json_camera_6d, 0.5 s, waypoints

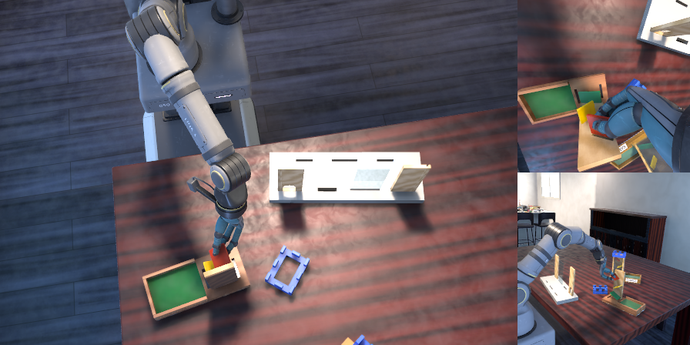R -87 170 1276, -41 90 17, 51 7 86, 0, tips 13 32 104, 18 44 105, 3 44 105. Base. Camera 1398, -3 -39 -92
{"arm": {"position": [-0.087, 0.170, 1.276], "rotation": [-0.758, -0.436, 0.486, 0.511, 0.066, 0.857], "gripper": 0.000, "thumb": [0.013, 0.032, 0.104], "index": [0.018, 0.044, 0.105], "middle": [0.003, 0.044, 0.105]}, "base": [0.000, 0.000, 0.000]}

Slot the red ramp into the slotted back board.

{"arm": {"position": [-0.085, 0.177, 1.273], "rotation": [-0.761, -0.433, 0.483, 0.505, 0.071, 0.860], "gripper": 0.000, "thumb": [0.014, 0.042, 0.100], "index": [0.017, 0.037, 0.102], "middle": [0.004, 0.040, 0.103]}, "base": [0.000, 0.001, -0.001]}
